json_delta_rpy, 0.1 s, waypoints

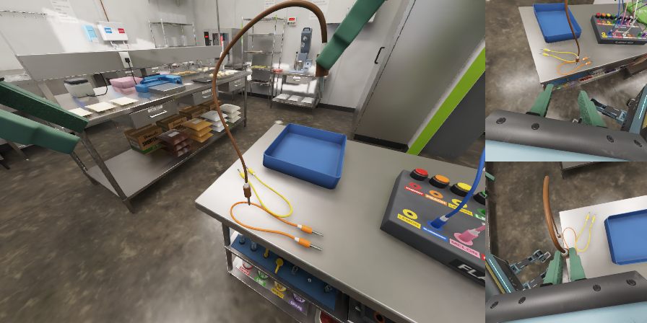R 455 -109 1268, 20 40 -89, 89 -46 -1, 13. L 389 208 1197, 34 -61 -71, -88 -48 0, 46. Base. Head 0 37. Camera 214 0 1284, 80 0 -60, 0 -100 0

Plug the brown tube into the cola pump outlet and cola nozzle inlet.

{"right": {"position": {"x": 0.1, "y": -0.6, "z": -0.3}, "rotation": {"roll": -0.2, "pitch": 0.0, "yaw": 0.0}, "grip": 0.00}, "left": {"position": {"x": 1.1, "y": -1.1, "z": -0.8}, "rotation": {"roll": 0.0, "pitch": 0.0, "yaw": 0.3}}, "base": {"forward": 0.1, "left": 0.3, "turn_left": 0.0}, "head": {"pan": -0.2, "tilt": 0.0}}
